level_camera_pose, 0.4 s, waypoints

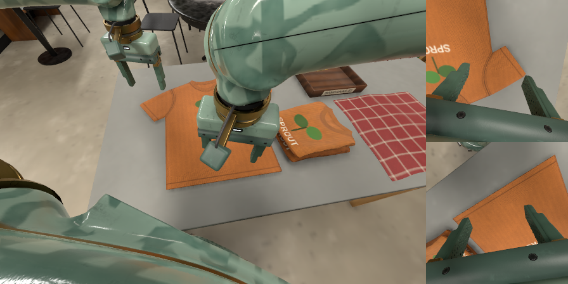R 35 289 159, 0 100 0, -99 0 17, 80. L -183 299 383, 0 100 -1, -99 0 17, 80. Base. Camera 455, 0 84 54, 100 0 0
R509572290500600500401500517080 L454575346500600499401500517080 B500500500

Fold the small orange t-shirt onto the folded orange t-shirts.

R500582291500600500400500502065 L463583363500600500400500501065
